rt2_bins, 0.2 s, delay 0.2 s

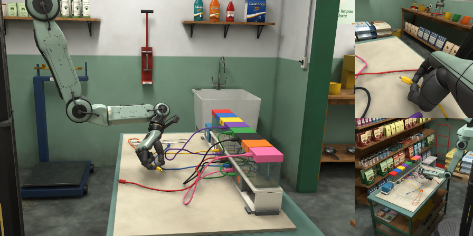R 453 -196 54, 16 -44 -89, -94 -34 0, 0, tips 22 48 128, 25 66 130, 8 55 74, -14 52 66. Base. Camera 31 -1440 595, 37 90 -24, 93 -37 2

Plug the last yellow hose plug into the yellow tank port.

0 129 129 130 127 127 130 255 128 129 127 128 127 127 128 128 129 128 127 129 128 128 128
